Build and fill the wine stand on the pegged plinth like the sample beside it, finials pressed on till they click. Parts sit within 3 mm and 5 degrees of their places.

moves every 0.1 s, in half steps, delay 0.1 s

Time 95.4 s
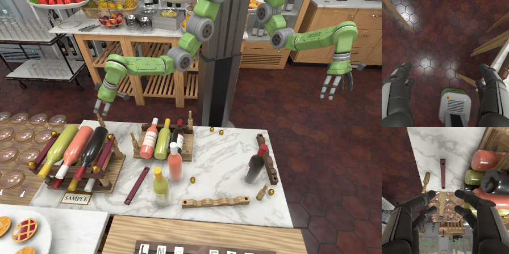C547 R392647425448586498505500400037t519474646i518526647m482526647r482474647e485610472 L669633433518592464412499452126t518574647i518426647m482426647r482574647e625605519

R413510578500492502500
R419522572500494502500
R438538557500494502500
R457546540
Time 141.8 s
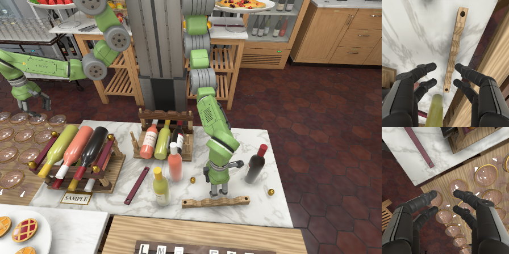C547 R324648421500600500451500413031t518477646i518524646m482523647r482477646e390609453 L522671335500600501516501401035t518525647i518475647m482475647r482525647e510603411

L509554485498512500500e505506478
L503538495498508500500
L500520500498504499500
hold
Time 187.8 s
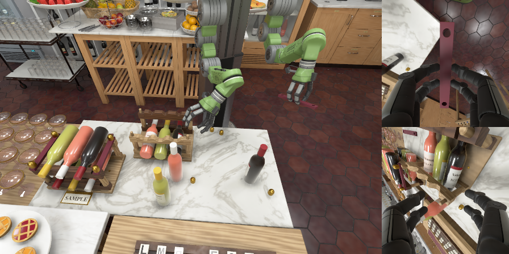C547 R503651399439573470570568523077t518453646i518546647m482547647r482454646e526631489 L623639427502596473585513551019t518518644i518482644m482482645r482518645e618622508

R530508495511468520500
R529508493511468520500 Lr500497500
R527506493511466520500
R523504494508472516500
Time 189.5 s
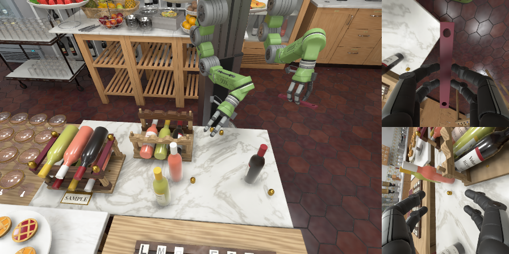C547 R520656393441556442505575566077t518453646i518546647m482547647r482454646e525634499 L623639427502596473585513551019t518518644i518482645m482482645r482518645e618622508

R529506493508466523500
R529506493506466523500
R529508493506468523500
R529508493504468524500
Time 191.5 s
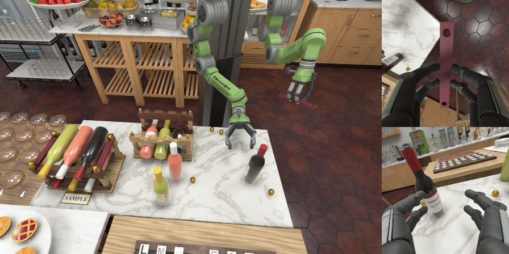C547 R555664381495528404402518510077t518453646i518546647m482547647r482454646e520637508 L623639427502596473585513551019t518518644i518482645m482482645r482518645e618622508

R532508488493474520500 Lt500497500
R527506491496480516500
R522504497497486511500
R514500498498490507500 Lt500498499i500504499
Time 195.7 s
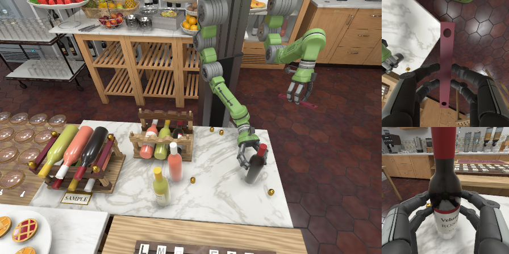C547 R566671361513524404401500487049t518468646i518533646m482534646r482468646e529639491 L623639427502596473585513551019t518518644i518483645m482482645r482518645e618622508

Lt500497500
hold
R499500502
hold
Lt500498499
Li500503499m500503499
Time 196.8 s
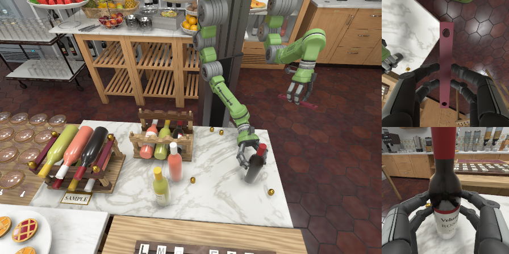C547 R565669361512525404401500488049t518468645i518533646m482534646r482468646e528637491 L623639427502596473585513551019t518517644i518482645m482482645r482518645e618622508

R454408524488524478500 Lt500499499
R445412528485526475500
R441418527485528473500
R439428528485528475500
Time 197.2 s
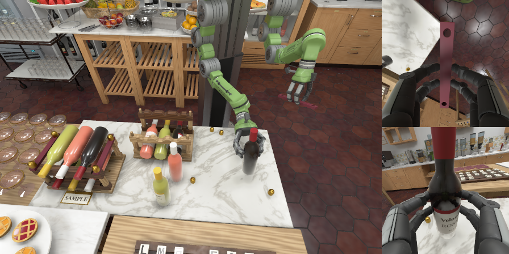C547 R557652365501517402401514501049t518468645i518533646m482534646r482468646e526636498 L623639427502596473585513551019t518518644i518483645m482482645r482518645e618622508

R442428525485530475500 Lt500498499
R444430524485530475500
R447432526485528473500 Li500503499r500498499
R447434526485528473500
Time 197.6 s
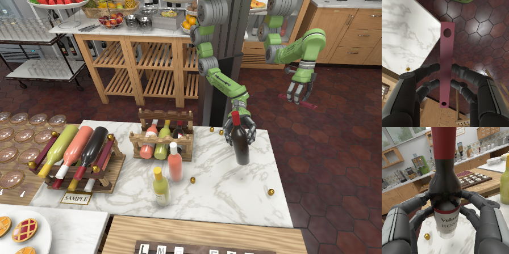C547 R544638370484510402407533518049t518468645i518533646m482534646r482468646e524636502 L623639427502596473585513551019t518518644i518483645m482482645r482518645e618622508

R447436526485528473500
R448438523487528474500 Lt500497499
R450438523487530474500
R452436523485530475500
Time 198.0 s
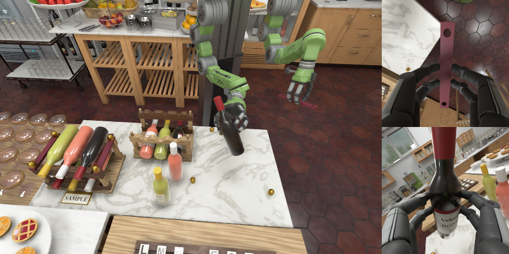C547 R533627375467507406420551531049t518468645i518533646m482534646r482468646e523636504 L623639427502596473585513551019t518518644i518483645m482482645r482518645e618622508

R452438523485528473500
R450440523485528473500 Lt500497500
R449442525485530475500 Li500502499
R445448526485530475500
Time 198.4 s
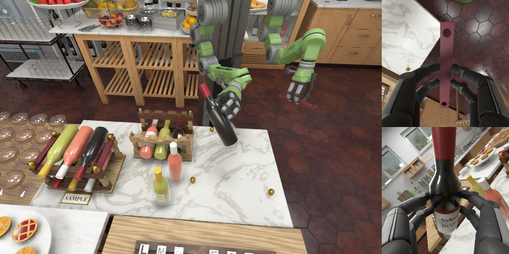C547 R522615379451506413438568540049t518468645i518533646m482534646r482468646e524635501 L623639427502596473585513551019t518518644i518483645m482482645r482518645e618622508

R441458527485528475500
R437470528487528472500 Lt500498499i500503499
R436484531487528472500
R434496531485528475500
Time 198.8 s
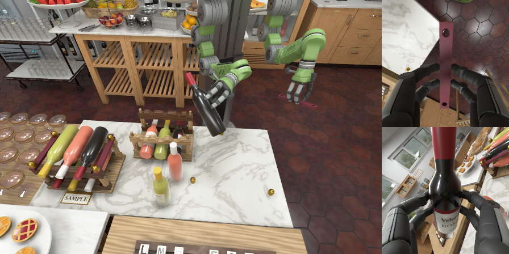C547 R510608384436510424461581544049t518468645i518533646m482534646r482468646e525634498 L623639427502596473585513551019t518517645i518482645m482482645r482518645e618622508

R436512531485528475500
R439522530485530475500
R443534527487530474500 Lr500497500
R443540527487528474500 Li500504499
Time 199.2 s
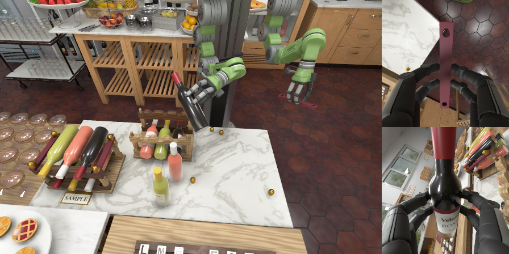C547 R496611390425517437485590541049t518468645i518533646m482534646r482468646e525634497 L623639427502596473585513551019t518517644i518482645m482482645r482518645e618622508

R445544526487528474500 Lt500499499
R445544528487528474500
R445544526485528473500
R443546527485528473500
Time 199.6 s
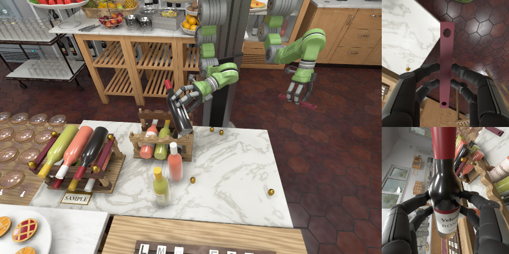C547 R484621395417527451510594534049t518468645i518533646m482534646r482468646e525635496 L623639427502596473585513551019t518518644i518483645m482482645r482518645e618622508

R443546527487528474500 Lt500498499
R439548530487528474500 Lr500497499
R438550530487528474500 Li500503499
R436552533487526474500
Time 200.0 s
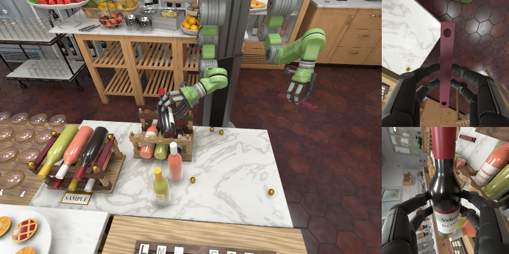C547 R471632400415539464533592521049t518468645i518533646m482534646r482468646e524636494 L623639427502596473585513551019t518518644i518483645m482482645r482518645e618622508

R434554533487526474500 Lt500497499r500498498
R436554533488526476500 Lm500502499
R443548529489522480500
R454536522490518484500
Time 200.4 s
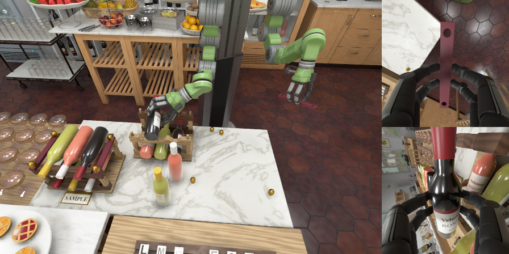C547 R457644406418552477552585506049t518468645i518533646m482534646r482468646e522638493 L623639427502596473585513551019t518518644i518483645m482482645r482518645e618622508

R468524519493512487500
R481512513496508493500 Lt500497500
R492504508 Lr500497500
R501496504498500500500 Li500502499
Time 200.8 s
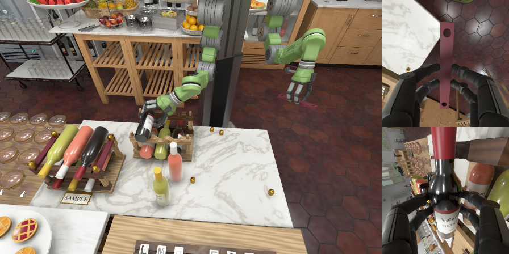C547 R449652410421559482560580496049t518468645i518533646m482534646r482468646e521638491 L622639427502596473585513551019t518518644i518483645m482482645r482518644e618622508

Lm500502500
hold
hold
Lt500498499i500503499
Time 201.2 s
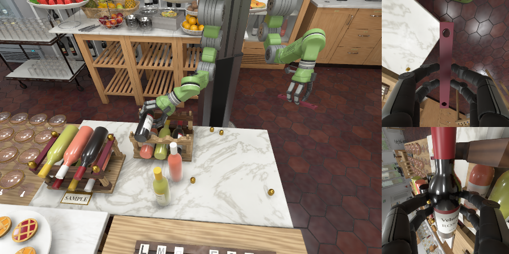C547 R449652410421559482560580496049t518468645i518533646m482534646r482468646e521638492 L623639427502596473585513551019t518517645i518482645m482482645r482517645e618622508

R502492501
hold
R505492503 Li500504499m500503499
Lt500499499
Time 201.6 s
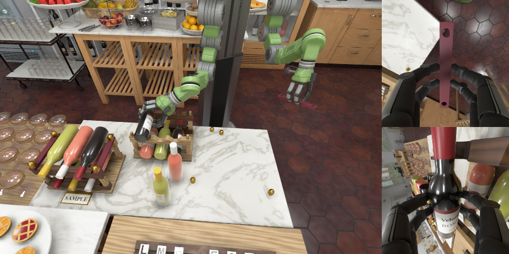C547 R449652410421559482560580496049t518468645i518533646m482534646r482468646e521638491 L623639427502596473585513551019t518517644i518482645m482482645r482517645e618622508

Lr500498499
R501496504498500500500
R501504504496500501500
R501512504494498501500
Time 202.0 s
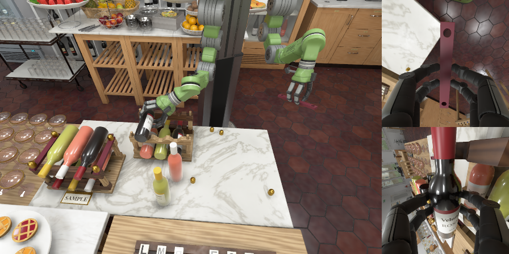C547 R449652410421558482560580496049t518468645i518533646m482534646r482468646e521638492 L623639427502596473585513551019t518518644i518483645m482482645r482518645e618622508

R501518504
R501518504496498501500
R503514503496498501500
R503510503 Lr500498500
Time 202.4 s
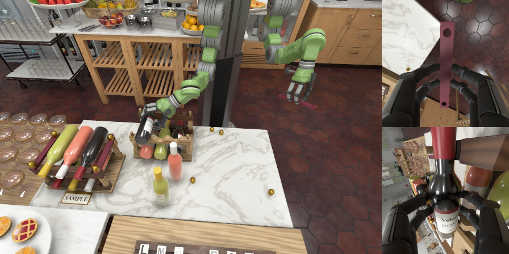C547 R449656410421558479560580495049t518468645i518533646m482534646r482468646e521640494 L623639427502596473585513551019t518518644i518483645m482482645r482518645e618622508

R501506504 Li500503500
R501504504
Lm500503499
Li500503499
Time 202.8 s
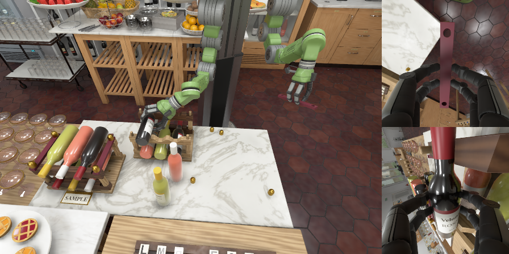C547 R449658410421557479559580495049t518468645i518533646m482534646r482468646e522640495 L623639427502596473585513551019t518518644i518483645m482482645r482518645e618622508

Lt500497499
hold
R500502502t500530490i500454479m500454480r500543482
R500500502t500512498i500481496m500481496r500518496
R499498502t500499500i500500501m500500501r500500501
R499498502i500501500m500501500r500499500 Lt500497500
R499498502t500499500i500501500m500501500r500499500
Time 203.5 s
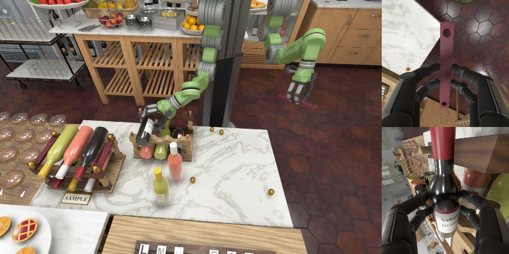C547 R449658410421557479559580495053t518466646i518535647m482536647r482466646e522640494 L623639427502596473585513551019t518518644i518483645m482482645r482518645e618622508

Rt500499500i500501500m500501500r500499500 Lr500497499
Rt500496500i500503500m500503500r500497500 Li500503498
Rr500496500 Lt500498499
Rt500498500r500497500
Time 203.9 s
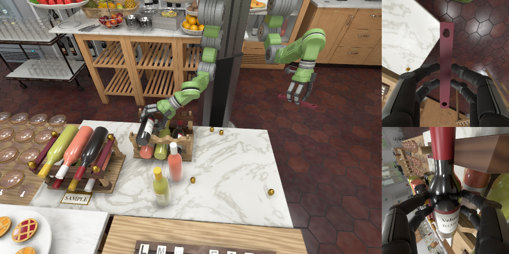C547 R449658410421557479559580494058t518463646i518537647m482538647r482464646e522640495 L623639427502596473585513551019t518517645i518482645m482482645r482518645e618622508

Rt500499500r500498500
R500500502i500501500r500498500
Rt500499501
Rt500499501 Lt500498498i500503499
Lr500497498
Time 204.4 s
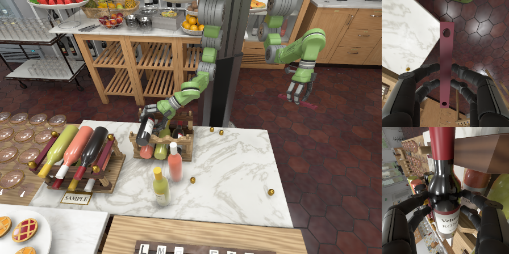C547 R449658410421557479559580494061t518462646i518539647m482540647r482461646e522640495 L623639427502596473585513551019t518518645i518483644m482482645r482518645e618622508

hold
hold
Lt500498500i500503500
Lt500493499i500513496m500514495r500487496
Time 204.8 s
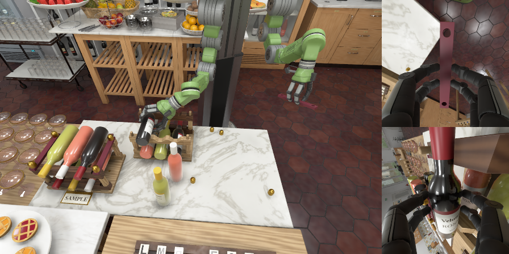C547 R449658410421557479559580494062t518461647i518539647m482540647r482461646e522640495 L623639427502596473585513551019t518518643i518483644m482482645r482518644e618622508

Lt500480492i500531484m500532483r500469484
Lt500469482i500545469m500545468r500455469
Li500543470m500544470r500456470
hold
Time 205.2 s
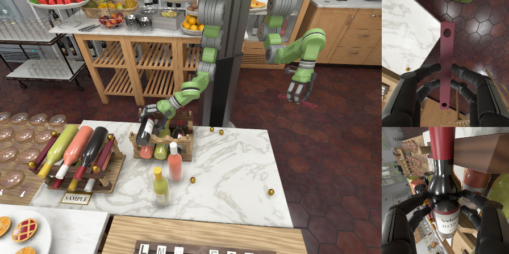C547 R449658410421557479559580494062t518461647i518539647m482540647r482461646e522640495 L623639427502596473585513551015t518516644i518485644m482485644r482516644e618622508

hold
R525478508 L484512496502500501500
R549462512 L464528489504500501500e489504490
R553460513 L445546479506502500500e483512482
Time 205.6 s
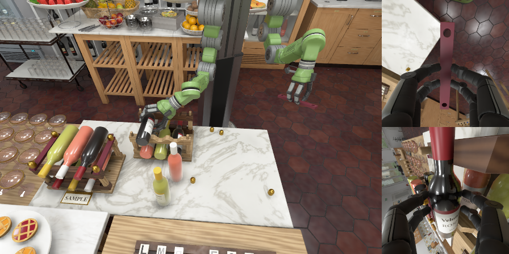C547 R450657410421557479559580494062t518461647i518539647m482540647r482461646e522640495 L622640427502596473585513551015t518516644i518485644m482485644r482516644e618622507

R540470511 L431558472508504500500e477514475
R520484507 L424566470510504499500
R507492502 L422564468511504501500
L422564468511504501500
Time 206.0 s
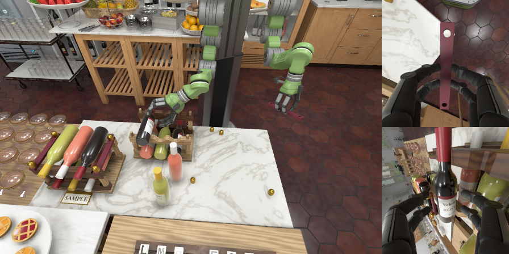C547 R459650412421557478559580494062t518461647i518539647m482540647r482461646e523639497 L609651421502598480586509550015t518516644i518485644m482485644r482516644e613625502

L422564468513504501500
L424564470513504501500
L424564470511504501500
L424564470511504501500
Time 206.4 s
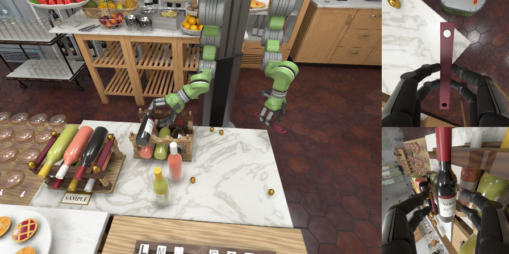C547 R459651412421557479559580494062t518461647i518539647m482540647r482461646e523639497 L593665415501599489587504548015t518516644i518485644m482485644r482516644e607626493

L424564470511504501500
L422564470511504501500
L424562470509504502500
L433554474507504502500
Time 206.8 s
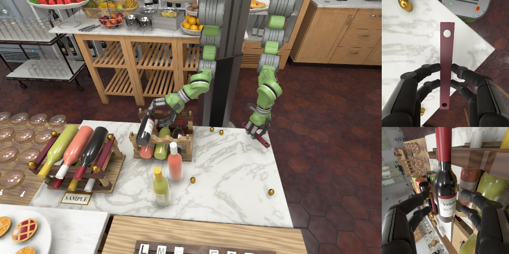C547 R459651412421557479559580494062t518461647i518539647m482540647r482461646e523639497 L577679408501600499589499546015t518516644i518485644m482485644r482516644e599623482

L447546478504504501500
L463532485502502501500
L473520490
L487508497t500470482m500543472r500457471
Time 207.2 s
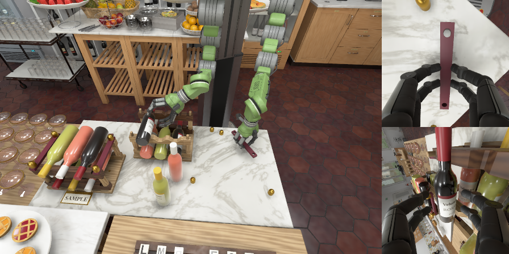C547 R459651412421557479559580494062t518461647i518539647m482540647r482461646e523639497 L565689403502600504590497544015t518516644i518485644m482485644r482516644e592615473

hold
hold
hold
hold
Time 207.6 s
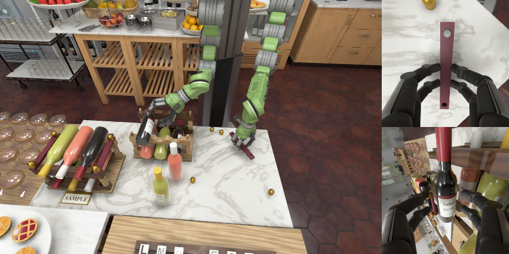C547 R459651412421557479559580494062t518461647i518539647m482540647r482461646e523639497 L563690402501600503590498544015t518516644i518485644m482485644r482516644e591613471

hold
L502498501
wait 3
L503508503
L503520503
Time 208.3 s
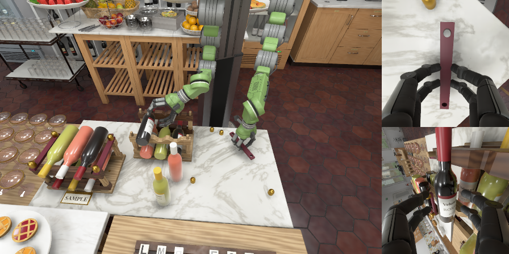C547 R459651412421557479559580494062t518461647i518539647m482540647r482461646e523639497 L564690402501600503590498544015t518516644i518485644m482485644r482516644e591613471

L503526503500500502500
L502522501499500502500
L502518501
L500512502
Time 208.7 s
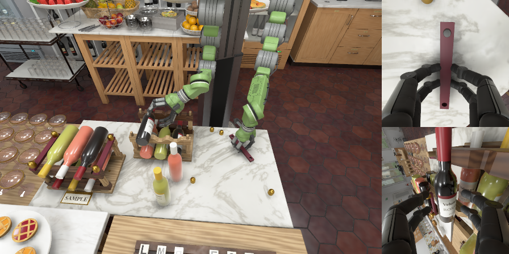C547 R459651412421557479559580494062t518461647i518539647m482540647r482461646e523639497 L564696402500600503590499544015t518516644i518485644m482485644r482516644e591613470

L500504502
hold
hold
hold
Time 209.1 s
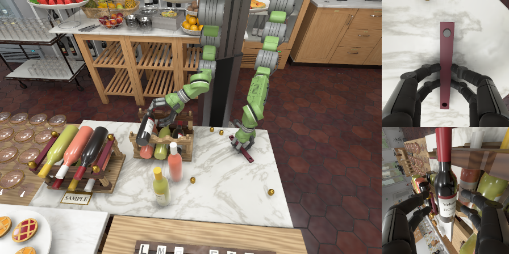C547 R459651412421557479559580494062t518461647i518539647m482540647r482461646e523639497 L564696402500600502590499544015t518516644i518485644m482485644r482516644e591612470

Lt500483492i500524488m500524489r500475489
Lt500499500i500501500m500501500r500499500
Lt500501500i500499500m500499500r500501500
Lt500501500i500499500m500499500
Lt500501499i500499499m500498500r500501499
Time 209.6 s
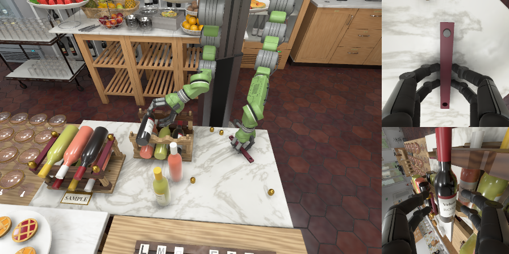C547 R459651412421557479559580494062t518461647i518539647m482540647r482461646e523639497 L564696402500600502590499544020t518519644i518483645m482484644r482518644e591612470

Lt500502500i500498500m500498501r500502500
Lt500509501i500489501m500488502r500509501
Lt500511502i500489502m500484502r500512502
Lt500508502m500482503r500513503
Li500493501m500483502r500512502
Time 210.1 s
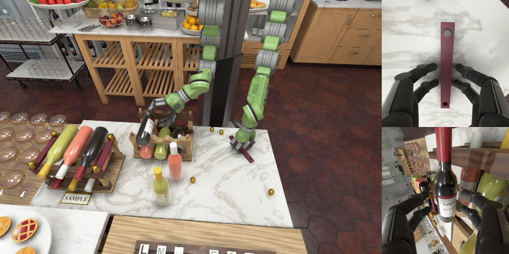C547 R459651412421557479559580494062t518461647i518539647m482540647r482461646e523639497 L564696402500600502590499544038t518528646i518474645m482476645r482526645e591612470

Li500494501m500486502r500510502
Li500498501r500509502
Lm500491502
Li500501500m500494502
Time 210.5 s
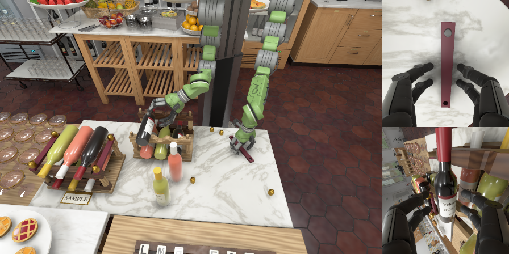C547 R459651412421557479559580494062t518461647i518539647m482540647r482461646e523639497 L563696401500600502590499544045t518530646i518469647m482466646r482532646e591612470

Lr500505501
Lm500497502r500504501
Lm500498501r500503501
R502488500504498501500t500494500i500506500m500505500r500494500 L504500507r500502501
R505468497511496503500t500492500i500508500m500507500r500492500 L504486507m500499501r500501501
R513448486520492507500 L506462509502502500500m500500501
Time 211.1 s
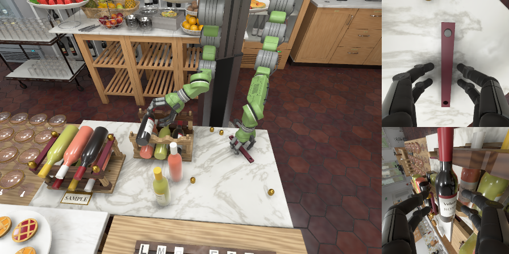C547 R459649412421557479559581496068t518458647i518542647m482542647r482458646e523639497 L564695402500600502590499544044t518530646i518470646m482465647r482534648e591612470

R525438475527488510500 L510436506498502500500m500504500r500497499
R536444464532486512500 L532430512494504500500m500505499r500496499
R544458456534486512500 L561432520489508497500r500496499
R547474451534486512500m500501500 L584442528484512496500m500503499
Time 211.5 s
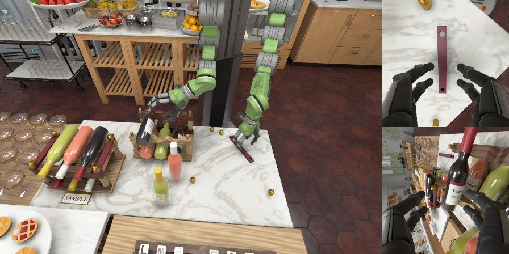C547 R464639406418555484552583518078t518453647i518547647m482546647r482453646e523634489 L568684403500600499591501542044t518530646i518470646m482468647r482532647e593617475

R547484449534486512500 L595448532482514494500
R547492449534486514500 L599456533480514495500
R545496451534484512500e514472451 L601458530480514495500e528524538
R543498452534484512500 L601460530480516495500
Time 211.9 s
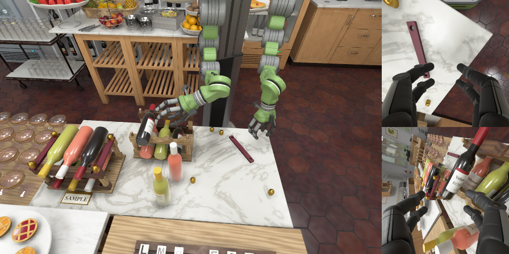C547 R474636395414551489542580543078t518453647i518547647m482547647r482453646e524629476 L587674408502599485594503533044t518530646i518470646m482470647r482531647e603628489

R544500454534484512500 L601460532478516495500
R543502456534484512500 L602464534480516495500
R542498454532484512500 L601460530480514493500
R542500454532486512500 L594462528482512494500
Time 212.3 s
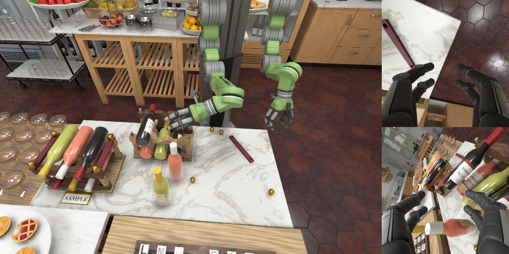C547 R482636385411545491529570566078t518453647i518547647m482547647r482453646e528624467 L607665414502596471598504521044t518530646i518470646m482470647r482531647e612634502

R542502454532486512500 L579468525486510495500
R543508456534484510500 L561476520491506496500
R543516456534484510500 L543482514493504498500
R539524459534484512500 L527490510
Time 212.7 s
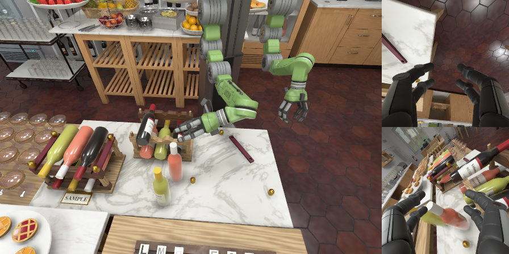C547 R491637375408539493516553583078t518453647i518547647m482547647r482453646e533619457 L622659418502592462599504515044t518530646i518470646m482470647r482531647e617636511

R536532462534484512500
R531544467534484510500 L503498503
R526556473532484511500
R518566483532486512500
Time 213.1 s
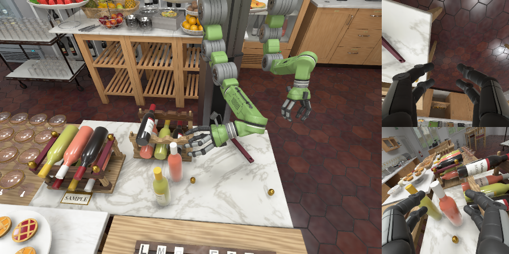C547 R498645367406533492503532595078t518453647i518547647m482547647r482453646e537616448 L624658418502592461599503514044t518530646i518470646m482470647r482531647e618636512

R512572491534486512500
R507570496532486511500
R504566501527486508500e507516486
R500554502520490505500e506518490 Le500496500
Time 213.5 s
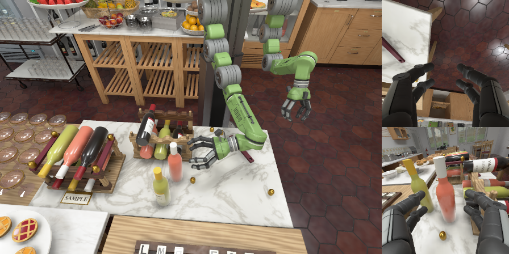C547 R500659365404526490492509599078t518453647i518547647m482547647r482453646e541616442 L624658418503592461599503514044t518530646i518470646m482470647r482531647e618636512

R500540502514492505500
R500520502509496502500
R501510504
hold
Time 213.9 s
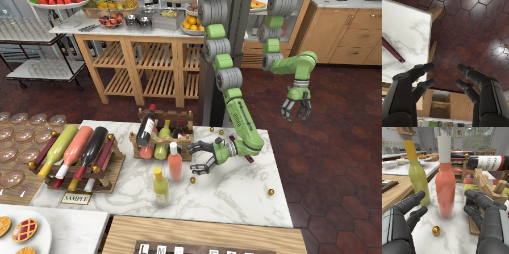C547 R501667364404524488487500599078t518453647i518547647m482547647r482453646e542618440 L624658419503592461599503514044t518530646i518470646m482470647r482531647e618636512

hold
hold
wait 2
R499496504
hold
